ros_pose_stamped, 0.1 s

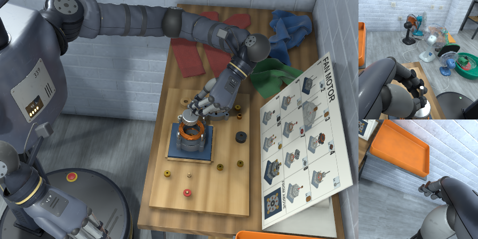R 404 -271 277, 0 0 -100, 100 0 0, 96, tips 15 -12 123, 21 106 124, 4 106 125, -13 107 122, -28 104 102. L 471 182 191, -68 -19 -71, -26 97 -1, 0, tips 14 -39 124, 23 -54 125, 5 -53 125, -10 -42 56, -22 -41 51. Camera 721 -523 1049, -24 58 -78, 92 38 0
right_pose: {position: {x: 0.4044, y: -0.2707, z: 0.2771}, orientation: {x: -0.707, y: -0.707, z: 0.000, w: 0.000}}
right_gripper: {position: 0.0960}
right_thumb: {thumb_x: 0.0149, thumb_y: -0.0120, thumb_z: 0.1231}
right_index: {index_x: 0.0211, index_y: 0.1056, index_z: 0.1242}
right_middle: {middle_x: 0.0040, middle_y: 0.1063, middle_z: 0.1253}
right_ring: {ring_x: -0.0125, ring_y: 0.1067, ring_z: 0.1216}
right_little: {little_x: -0.0281, little_y: 0.1043, little_z: 0.1022}
left_pose: {position: {x: 0.4711, y: 0.1824, z: 0.1911}, orientation: {x: 0.119, y: -0.917, z: 0.053, w: 0.376}}
left_gripper: {position: 0.0000}
left_thumb: {thumb_x: 0.0142, thumb_y: -0.0385, thumb_z: 0.1238}
left_index: {index_x: 0.0232, index_y: -0.0537, index_z: 0.1248}
left_middle: {middle_x: 0.0053, middle_y: -0.0531, middle_z: 0.1252}
left_ring: {ring_x: -0.0100, ring_y: -0.0420, ring_z: 0.0562}
left_little: {little_x: -0.0219, little_y: -0.0415, little_z: 0.0511}

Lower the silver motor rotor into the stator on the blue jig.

right_pose: {position: {x: 0.4042, y: -0.2710, z: 0.2771}, orientation: {x: -0.707, y: -0.707, z: 0.000, w: 0.000}}
left_pose: {position: {x: 0.4722, y: 0.1827, z: 0.1860}, orientation: {x: 0.120, y: -0.917, z: 0.053, w: 0.376}}
left_thumb: {thumb_x: 0.0166, thumb_y: -0.0529, thumb_z: 0.1183}
left_index: {index_x: 0.0217, index_y: -0.0468, index_z: 0.1220}
left_middle: {middle_x: 0.0052, middle_y: -0.0454, middle_z: 0.1213}
left_ring: {ring_x: -0.0106, ring_y: -0.0415, ring_z: 0.0568}
left_little: {little_x: -0.0215, little_y: -0.0415, little_z: 0.0510}
